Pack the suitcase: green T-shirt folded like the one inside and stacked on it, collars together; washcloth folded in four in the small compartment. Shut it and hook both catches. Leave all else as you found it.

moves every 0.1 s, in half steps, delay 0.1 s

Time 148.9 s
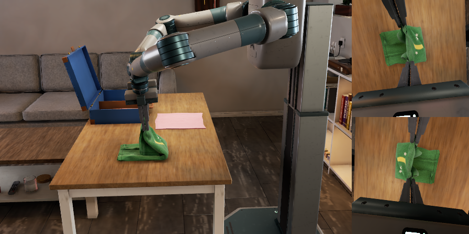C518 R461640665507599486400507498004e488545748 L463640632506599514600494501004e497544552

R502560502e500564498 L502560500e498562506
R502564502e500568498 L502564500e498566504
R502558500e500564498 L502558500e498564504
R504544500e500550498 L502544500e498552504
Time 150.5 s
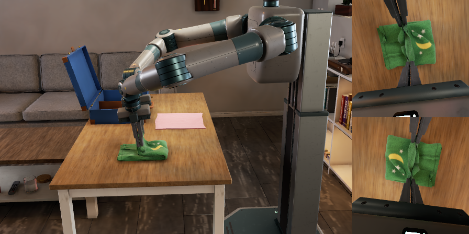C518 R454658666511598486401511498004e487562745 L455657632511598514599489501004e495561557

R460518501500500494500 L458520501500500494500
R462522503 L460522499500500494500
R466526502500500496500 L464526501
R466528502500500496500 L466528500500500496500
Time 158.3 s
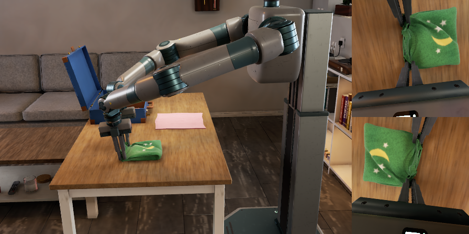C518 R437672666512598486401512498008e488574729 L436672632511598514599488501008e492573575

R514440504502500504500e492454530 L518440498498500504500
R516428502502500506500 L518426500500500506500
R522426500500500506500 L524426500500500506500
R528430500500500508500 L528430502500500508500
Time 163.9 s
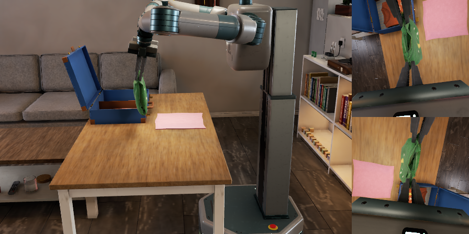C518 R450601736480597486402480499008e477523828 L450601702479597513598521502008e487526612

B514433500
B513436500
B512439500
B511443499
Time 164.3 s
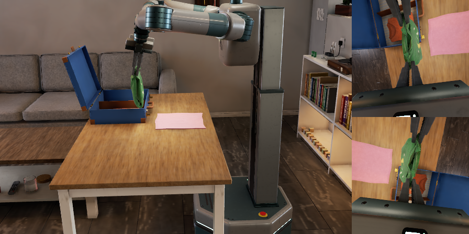C518 R443601765480597486402480499008e471523857 L444601732479597513598521502008e481526641

B511449500
B510455500
B508461500
B506467500
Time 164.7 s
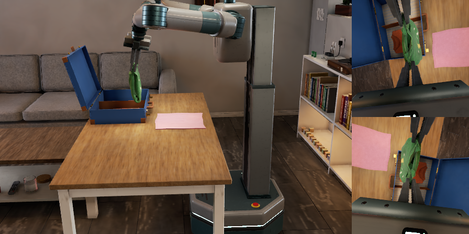C518 R439601788480597486402480499008e466523880 L439601755479597513598521502008e476526664

B505475500
B504483500
B502490500
hold
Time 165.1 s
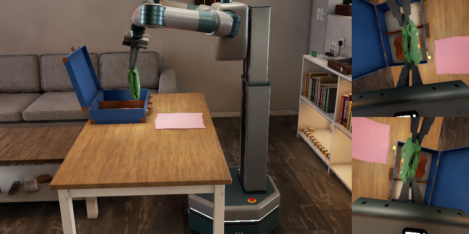C518 R436601800480597486402480499008e463523891 L437601766479597513598521502008e474526675

hold
hold
hold
hold
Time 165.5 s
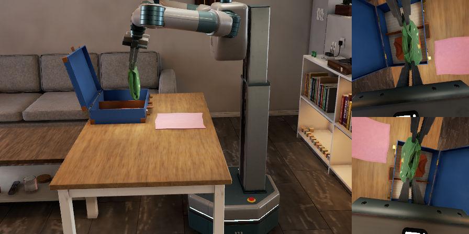C518 R436601800480597486402480499008e463523892 L436601766479597513598521502008e474526676

hold
hold
hold
hold
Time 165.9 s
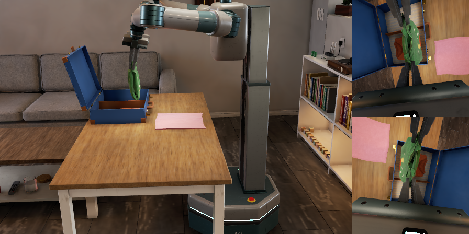C518 R436601800480597486402480499008e463523892 L436601766479597513598521502008e474526676

hold
R502516500500500496500 L502516500500500496500
R502534498500500494500 L502534498500500492500
R502550498500500490500 L502550498500500490500
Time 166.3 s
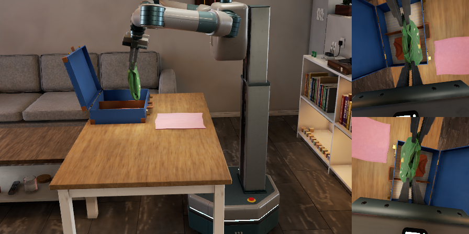C518 R436602800481597486402481499008e463523892 L436602766480597513598520502008e474527676

R502556496500500490500 L502556496500502488500
R502558496500500488500 L502558496500502488500
R504558496500500488500 L504558496500500488500
R504556498500502488500 L504556496502500488500
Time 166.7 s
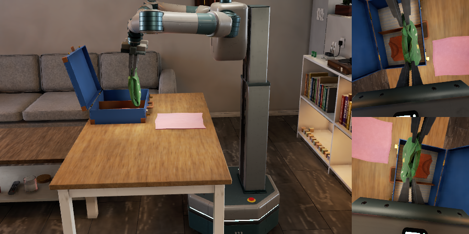C518 R436611799487598486401487499008e462529891 L436611766487598513599513501008e472532677

R502556498498502490500 L502556496502500488500
R494550498498500492500 L494550498
R484542500498500492500e494528488 L486542500500500492500e488524518
R478536500500500494500e492526482 L478536500500500494500
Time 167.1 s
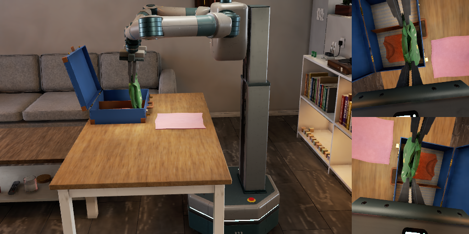C518 R436620799493599486400493499008e460536889 L436620765493599514600507501008e471538677

R474530502500500494500e492522480 L474532500500500494500
R470528502500500496500 L468528500500500494500
R464526500500500496500 L464524500
R458522499500500496500 L458522499500500496500
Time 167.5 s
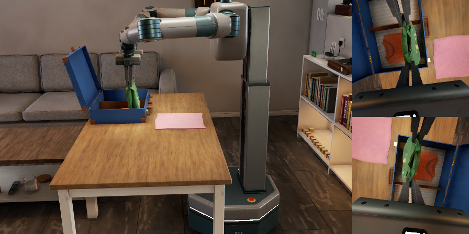C518 R431626799497599486400496499008e459539887 L431626765497599514600503501008e470541680

R456520499500500496500 L458522499
R456520501 L456522501500500496500
R456522501500500496500 L456520501
R456528501 L454526501500500496500
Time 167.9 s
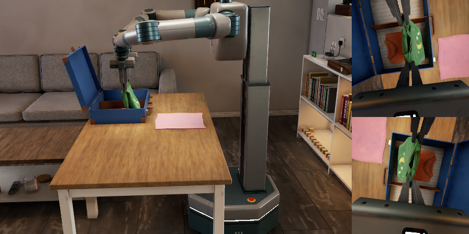C518 R424629799499599486400499499008e458543884 L424629765499599514600501501008e468544683

R454532501500500496500 L454532499
R454538501 L454536499500500496500
R452538499500502496500 L452538499
R452540499 L454540499500500496500
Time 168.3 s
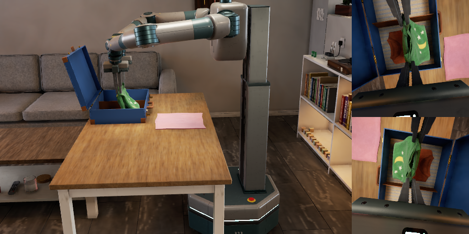C518 R416635799502599486400501499008e457547880 L416635765501599514600498501008e466548688

R454540499500500498500 L454540499
R458542499500500498500e495534456 L460544499500500496500e481530548
R464546500500500498500e495534456 L466546500
R470548500500500496500 L470548500498500498500
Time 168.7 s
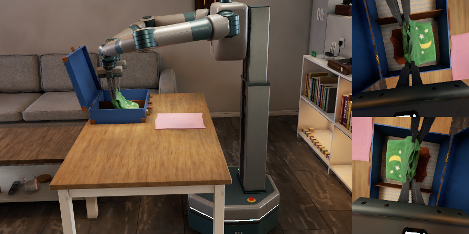C518 R409642799504599486400504499008e456553875 L409642765504599514600496501008e463553694

R472550502 L472550502500500498500
R474552502500500496500 L472550502500500496500
R474550502 L472550502
R480548502 L478548500
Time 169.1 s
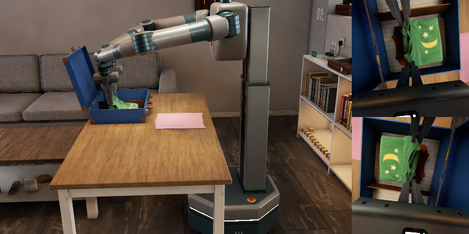C518 R404650799506599486400506499008e456558869 L404650765506599514600494501008e462558700

R484546500500502498500 L484546500500500498500
R490544500 L490544500
R492544500500500498500 L492544500
R492544500 L492544500
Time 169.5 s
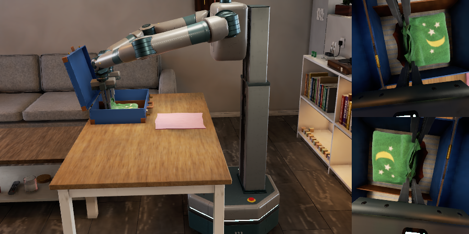C518 R401657798507599486400507499008e456564863 L401657765507599515600492501008e461564705

R494542502500500498500 L494542500498500498500
R496530502 L496530500
hold
hold
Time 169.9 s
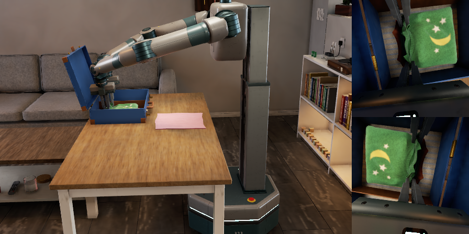C518 R399664798509599486400509499008e457569859 L400664765508599514600491501008e461568709

R502502502
hold
hold
R504504502 L504504500
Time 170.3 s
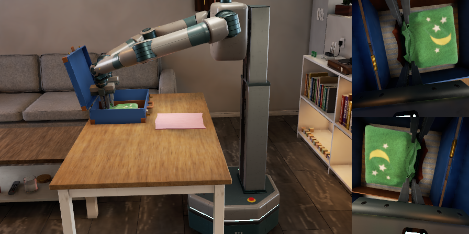C518 R399664798508599486400508499008e457570858 L400664765508599514600491501008e461569710

R506508502 L506506500
R508512502 L508510500
R510514502 L508512500500500500500
R508512504
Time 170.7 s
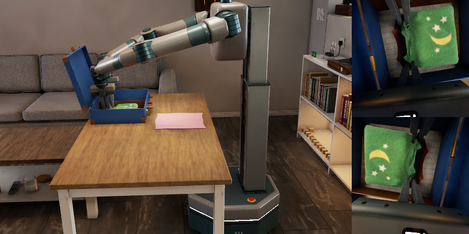C518 R400665798508599486400508499008e457570858 L400665765508599514600492501008e461569710

hold
hold
hold
R502508504502500498510 L502506500500500498505
R500508504502500498516 L498506500500500498516
